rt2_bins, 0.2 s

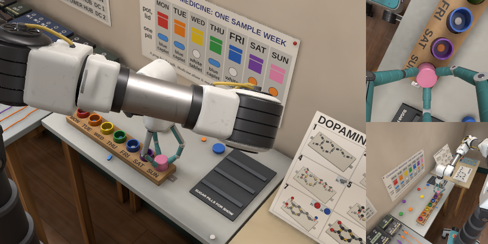R 372 -248 853, 3 -1 -100, 99 -16 3, 32, tips 0 -23 198, 19 11 199, -19 11 198. Base. Camera -352 -718 1805, 64 36 -68, 51 -86 2

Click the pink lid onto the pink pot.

0 128 128 128 128 128 128 231 128 128 128 128 128 128 128 128 128 128 128 128
